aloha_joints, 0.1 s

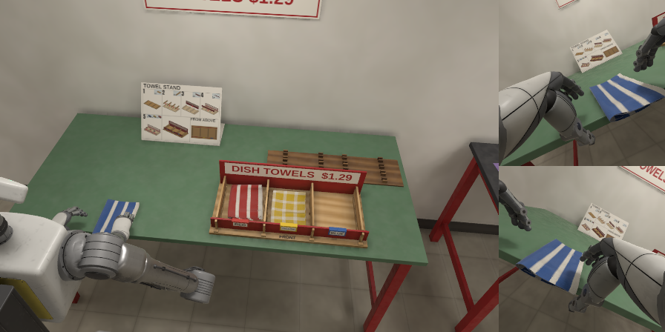R joints 15 40 -75 130 -33 -76 91, 438 -80 47, 35 20 -92, 94 0 35, 88, tips 10 -1 134, 25 103 136, 6 103 135, -11 104 131. L joints 36 50 -100 129 -39 -82 118, 441 99 49, 42 -24 -87, -90 0 -43, 85, tips 10 0 134, 25 -101 136, 7 -102 135, -11 -102 131. Torso joints 760. Base. Camera -464 -684 1363, 71 7 -70, 11 -99 1
[0.628, 0.869, -1.750, 2.249, -0.674, -1.423, 2.058, 0.82, 0.010, 0.000, 0.134, 0.025, -0.101, 0.136, 0.007, -0.102, 0.135, -0.011, -0.102, 0.131, 0.258, 0.698, -1.301, 2.263, -0.578, -1.333, 1.583, 0.85, 0.010, -0.001, 0.134, 0.025, 0.103, 0.136, 0.006, 0.103, 0.135, -0.011, 0.104, 0.131, 0.760, 0.000, 0.000, 0.000]

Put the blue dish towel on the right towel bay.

[0.579, 0.794, -1.784, 2.168, -0.826, -1.461, 2.088, 0.82, 0.010, -0.001, 0.134, 0.025, -0.101, 0.136, 0.007, -0.102, 0.135, -0.011, -0.103, 0.131, 0.173, 0.724, -1.319, 2.178, -0.833, -1.193, 1.714, 0.85, 0.010, -0.001, 0.134, 0.025, 0.104, 0.136, 0.006, 0.103, 0.135, -0.011, 0.104, 0.131, 0.761, 0.000, 0.000, 0.000]
